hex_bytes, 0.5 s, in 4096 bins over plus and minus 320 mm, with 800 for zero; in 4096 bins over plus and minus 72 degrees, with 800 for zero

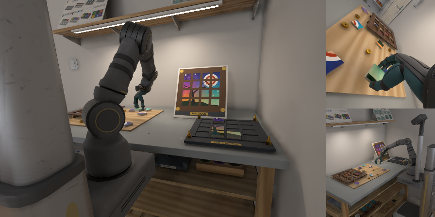R -146 193 912, 0 100 0, -66 0 75, 43, tips 13 11 104, 18 67 105, 3 68 105. Base. Camera 273, -1 22 98, 100 6 0

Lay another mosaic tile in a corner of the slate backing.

6604C18017FE8019ABA5A800800800800800800800800800800800800
